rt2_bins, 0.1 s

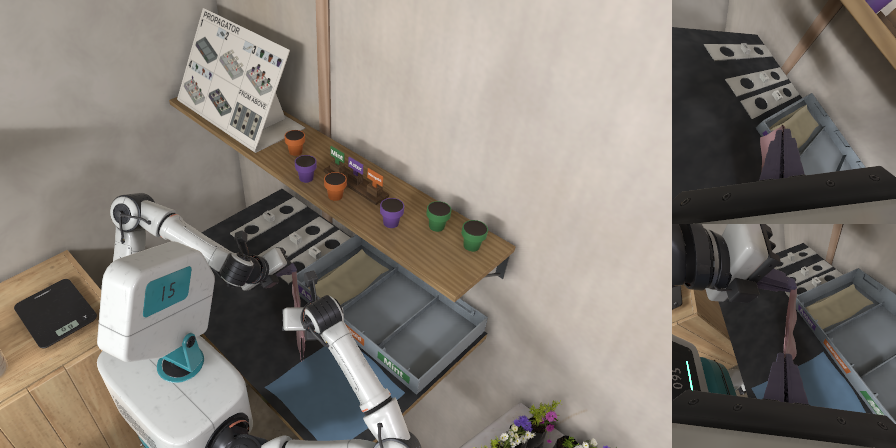R 347 -95 1063, 24 54 -80, 77 -61 -17, 2. L 457 60 1061, 73 15 -66, 64 -49 59, 2. Base. Camera -229 -747 2153, 55 51 -66, 68 -74 -1

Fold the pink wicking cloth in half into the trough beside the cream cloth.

0 128 123 129 129 130 117 247 133 119 129 123 123 118 249 128 128 128
